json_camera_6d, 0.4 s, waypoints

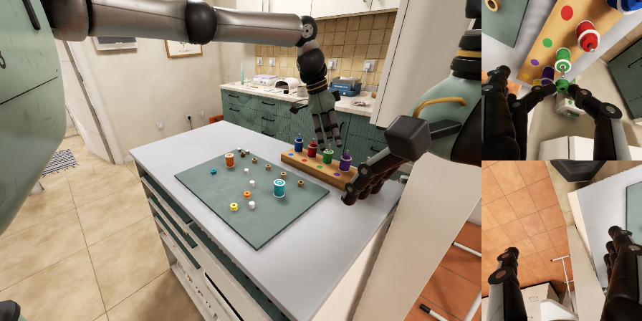R 192 67 222, 5 87 49, -44 -42 79, 126, tips 0 -75 145, 23 74 147, 0 74 147, -23 74 147. L 288 -84 696, 38 86 35, 32 -48 82, 15, tips 0 18 144, 23 -79 145, 0 -15 146, -23 -78 145. Base. Camera 422, -5 -87 -49
{"right": {"position": [0.192, 0.067, 0.222], "rotation": [-0.896, 0.256, -0.363, -0.442, -0.419, 0.793], "gripper": 0.126, "thumb": [0.000, -0.075, 0.145], "index": [0.023, 0.074, 0.147], "middle": [0.000, 0.074, 0.147], "ring": [-0.023, 0.074, 0.147]}, "left": {"position": [0.288, -0.084, 0.696], "rotation": [-0.865, 0.202, 0.459, 0.322, -0.477, 0.818], "gripper": 0.015, "thumb": [0.000, 0.018, 0.144], "index": [0.023, -0.079, 0.145], "middle": [0.000, -0.015, 0.146], "ring": [-0.023, -0.078, 0.145]}, "base": [0.000, 0.000, 0.000]}

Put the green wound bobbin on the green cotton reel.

{"right": {"position": [0.192, 0.067, 0.222], "rotation": [-0.896, 0.256, -0.363, -0.441, -0.420, 0.793], "gripper": 0.126, "thumb": [0.000, -0.075, 0.145], "index": [0.023, 0.074, 0.147], "middle": [0.000, 0.074, 0.147], "ring": [-0.023, 0.074, 0.147]}, "left": {"position": [0.291, -0.071, 0.701], "rotation": [-0.864, 0.180, 0.471, 0.318, -0.529, 0.787], "gripper": 0.001, "thumb": [0.000, 0.011, 0.142], "index": [0.023, -0.078, 0.145], "middle": [0.000, -0.005, 0.142], "ring": [-0.023, -0.078, 0.145]}, "base": [0.000, 0.000, 0.000]}
